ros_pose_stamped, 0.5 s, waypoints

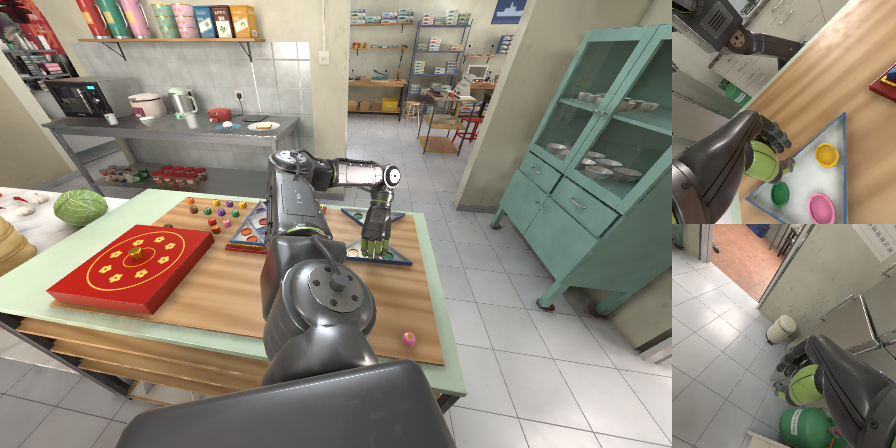R 287 -445 230, 0 0 -100, 97 -25 0, 15, tips 15 32 125, 21 62 125, 4 62 125, -12 62 122, -27 64 109. L 218 563 61, 1 1 -100, 45 89 1, 14, tips 15 -32 124, 21 -61 125, 4 -61 126, -13 -62 122, -28 -65 109. Base. Head 80 37. Camera 34 86 546, 14 78 -61, 98 -18 0
right_pose: {position: {x: 0.2873, y: -0.4445, z: 0.2298}, orientation: {x: -0.792, y: -0.611, z: 0.001, w: 0.001}}
right_gripper: {position: 0.0150}
right_thumb: {thumb_x: 0.0150, thumb_y: 0.0317, thumb_z: 0.1246}
right_index: {index_x: 0.0210, index_y: 0.0616, index_z: 0.1251}
right_middle: {middle_x: 0.0040, middle_y: 0.0620, middle_z: 0.1251}
right_ring: {ring_x: -0.0125, ring_y: 0.0622, ring_z: 0.1219}
right_little: {little_x: -0.0273, little_y: 0.0644, little_z: 0.1095}
left_pose: {position: {x: 0.2176, y: 0.5633, z: 0.0613}, orientation: {x: 0.231, y: 0.973, z: 0.004, w: 0.002}}
left_gripper: {position: 0.0143}
left_thumb: {thumb_x: 0.0148, thumb_y: -0.0321, thumb_z: 0.1242}
left_index: {index_x: 0.0207, index_y: -0.0614, index_z: 0.1253}
left_middle: {middle_x: 0.0037, middle_y: -0.0614, middle_z: 0.1256}
left_ring: {ring_x: -0.0127, ring_y: -0.0625, ring_z: 0.1218}
left_little: {little_x: -0.0275, little_y: -0.0647, little_z: 0.1091}
base: {forward: 0.0000, left: 0.0000, turn_left: 0.000}
head: {pan: 1.395, tilt: 0.654}

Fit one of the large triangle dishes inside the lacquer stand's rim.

right_pose: {position: {x: 0.2880, y: -0.4442, z: 0.2297}, orientation: {x: -0.792, y: -0.611, z: 0.001, w: 0.003}}
right_gripper: {position: 0.0147}
right_index: {index_x: 0.0210, index_y: 0.0623, index_z: 0.1253}
right_middle: {middle_x: 0.0041, middle_y: 0.0612, middle_z: 0.1256}
right_little: {little_x: -0.0273, little_y: 0.0643, little_z: 0.1095}
left_pose: {position: {x: 0.2277, y: 0.5620, z: 0.0316}, orientation: {x: 0.235, y: 0.972, z: 0.000, w: -0.003}}
left_gripper: {position: 0.0025}
left_thumb: {thumb_x: 0.0148, thumb_y: -0.0371, thumb_z: 0.1242}
left_index: {index_x: 0.0207, index_y: -0.0554, index_z: 0.1255}
left_middle: {middle_x: 0.0037, middle_y: -0.0541, middle_z: 0.1258}
left_ring: {ring_x: -0.0127, ring_y: -0.0551, ring_z: 0.1219}
left_little: {little_x: -0.0277, little_y: -0.0585, little_z: 0.1091}
base: {forward: -0.0001, left: 0.0000, turn_left: 0.000}
